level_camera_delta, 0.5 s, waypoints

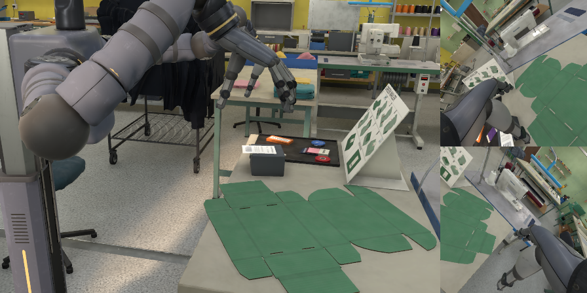R 65 188 755, 0 100 0, 100 0 2, 96, tips 15 -12 123, 21 106 124, 4 106 125, -13 107 122, -28 104 102. L 140 265 1176, 0 100 0, -100 0 -2, 96, tips 15 12 123, 21 -106 124, 4 -106 125, -13 -107 122, -28 -104 102. Base. Camera 591, 1 34 94, 100 -2 0

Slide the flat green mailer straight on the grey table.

R501500502500500500500 L500500502500500500500 B500500487
